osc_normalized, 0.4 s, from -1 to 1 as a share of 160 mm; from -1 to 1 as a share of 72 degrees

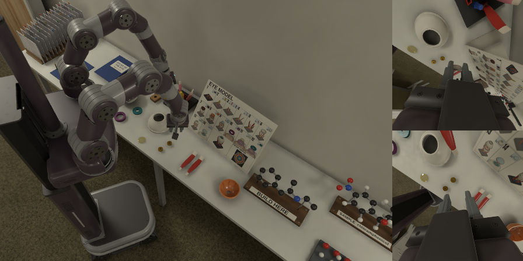R 418 -22 187, 1 28 -96, 96 -27 -7, 36. L 457 167 207, 14 -29 -94, 96 -19 21, 21. Base. Camera 162 -811 1275, 25 55 -80, 93 -37 4

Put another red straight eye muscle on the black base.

[0.098, -0.292, -0.449, -0.168, 0.053, -0.315, 0.31, 0.426, 0.413, 0.038, 0.199, -0.095, -0.258, 0.72, 0.000, 0.000, 0.000]
